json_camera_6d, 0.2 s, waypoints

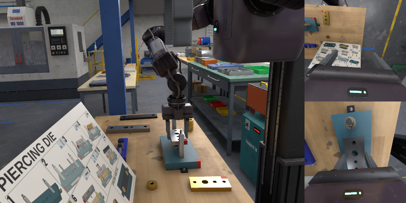R 97 130 896, 4 97 25, 100 -5 3, 56. L 32 -88 316, 4 97 25, 2 25 -97, 110. Base. Camera 431, -4 -97 -25
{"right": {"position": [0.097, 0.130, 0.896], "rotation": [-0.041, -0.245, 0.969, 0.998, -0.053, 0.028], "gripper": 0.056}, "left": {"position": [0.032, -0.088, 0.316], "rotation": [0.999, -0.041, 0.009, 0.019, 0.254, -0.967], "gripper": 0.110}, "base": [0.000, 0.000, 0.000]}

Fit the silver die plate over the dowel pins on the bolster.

{"right": {"position": [0.097, 0.134, 0.897], "rotation": [-0.040, -0.244, 0.969, 0.998, -0.052, 0.028], "gripper": 0.046}, "left": {"position": [0.032, -0.089, 0.316], "rotation": [0.999, -0.041, 0.009, 0.019, 0.254, -0.967], "gripper": 0.110}, "base": [0.000, 0.000, 0.000]}
